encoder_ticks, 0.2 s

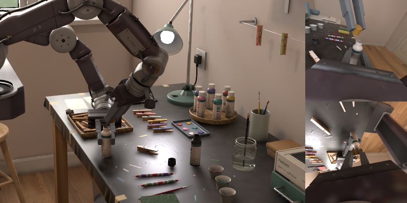R joints 13 56 83 29 71 36, 421 -150 135, -29 54 -79, -91 -42 4, 24. L joints -11 93 62 80 80 26, 407 -135 55, -26 -94 -23, -96 27 0, 30. Torso joints 659. Camera -61 -1534 699, 38 86 -33, 92 -40 3
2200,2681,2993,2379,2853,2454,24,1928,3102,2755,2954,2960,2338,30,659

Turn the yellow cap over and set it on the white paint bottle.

2206,2733,2966,2415,2902,2379,18,1928,3102,2756,2955,2960,2338,26,659
